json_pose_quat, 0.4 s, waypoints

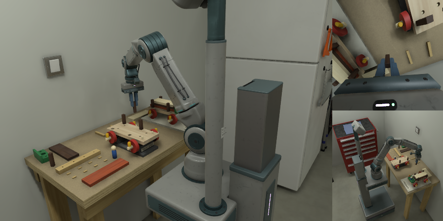R 574 -130 138, 0 -1 -100, 35 94 -1, 13. Base. Camera -415 743 575, 62 -71 -35, -76 -64 -5
{"arm": {"position": [0.574, -0.130, 0.138], "rotation": [0.001, 0.176, 0.984, -0.003], "gripper": 0.013}, "base": [0.000, 0.000, 0.000]}

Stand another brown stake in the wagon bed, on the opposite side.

{"arm": {"position": [0.541, -0.009, 0.193], "rotation": [-0.001, 0.071, 0.997, -0.002], "gripper": 0.000}}
